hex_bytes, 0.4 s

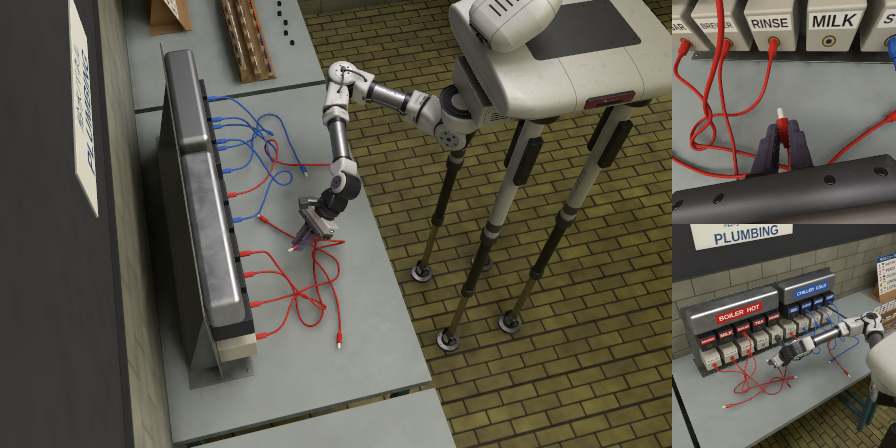R -63 1536 1001, -57 74 -36, -54 -1 84, 13. Base. Camera 1640, 2 82 57, 100 -3 0

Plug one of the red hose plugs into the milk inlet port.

9C6AB7A80602805A07FEF800800800
